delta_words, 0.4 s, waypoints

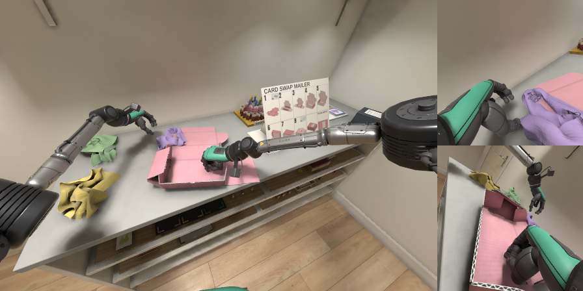R -38 474 393, -26 96 11, -90 -28 33, 0, tips 21 44 80, 18 43 123, 6 44 74, -10 40 67, -22 39 60. L -312 405 586, 36 91 22, 11 19 -97, 42, tips 15 -18 124, 23 -76 125, 6 -75 125, -10 -41 66, -21 -40 59. Base. Head -6 33. Camera 489, 1 66 75, 100 -1 0

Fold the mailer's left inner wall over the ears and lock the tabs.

R right 3 down 9 near 2 tipright 1t500500500i502491495m500500500r500500500l500500500 L right 2 up 24 near 9 tipaway 0 close 17t501485497i500506499m500506498r500500498l500500498 B500500500 E501500
